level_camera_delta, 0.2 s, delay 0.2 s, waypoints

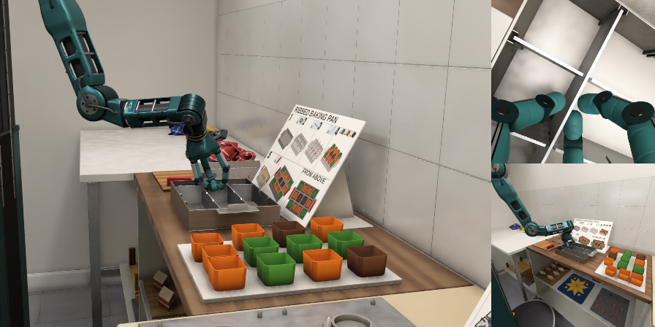R -75 371 1513, 34 94 6, 26 -3 -96, 10, tips 0 -18 152, 12 7 151, -6 4 149. Base. Camera 424, 0 20 98, 100 -2 0

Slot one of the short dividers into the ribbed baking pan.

R497482502500500500514t500501500i502501501m483510507
